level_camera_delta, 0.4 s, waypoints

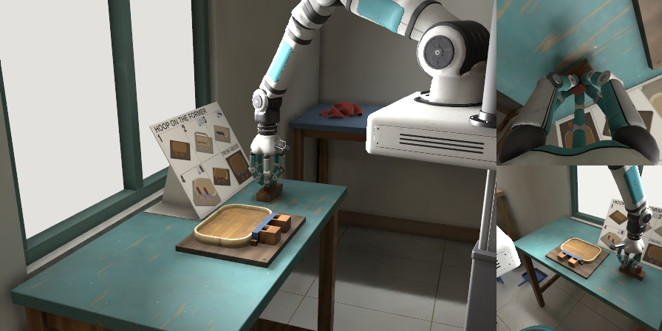R 53 519 1566, 0 100 0, -92 0 38, 17, tips 0 -15 147, 18 -5 147, 10 15 147, -10 14 147, -18 -6 147. Camera 582, 0 29 96, 100 1 0

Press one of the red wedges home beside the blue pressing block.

R500468497500500500493t500526481i464511472m478470472r521469471l537512471
